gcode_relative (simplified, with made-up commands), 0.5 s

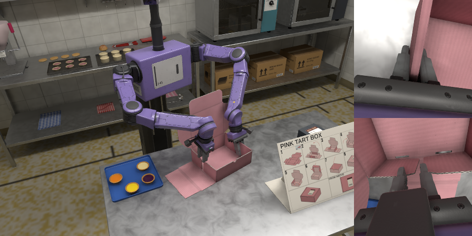R 535 -106 928, -16 1 -99, 99 -4 -16, 26. L 579 117 869, 33 -2 -94, -6 -100 0, 17. Base. Camera 1355 -784 1838, -70 47 -54, 59 81 -7

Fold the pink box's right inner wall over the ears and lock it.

T1 G91 G1 X0.0 Y0.6 Z-0.3 A0.0 B0.0 C0.0 S27.5
T2 G91 G1 X0.6 Y0.6 Z-3.8 A0.0 B0.2 C-0.2 S8.1
